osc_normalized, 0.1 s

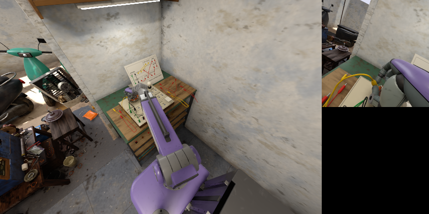R 687 -108 1025, 21 25 -95, 98 2 22, 0, tips 17 38 103, 19 59 104, 7 33 70, -8 28 64, -17 31 56. Base. Head -42 50. Camera 13 119 1673, 48 -43 -76, -67 -74 0

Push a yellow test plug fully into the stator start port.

[0.066, 0.049, -0.024, -0.161, -0.038, 0.035, 1.00, 0.000, 0.000, 0.000, 0.000, 0.000, 0.000, 0.000, 0.000, 0.000, 0.000, 0.000, 0.000, 0.000, 0.000, 0.000, 0.000, 0.000, 0.000, 0.000, 0.000]
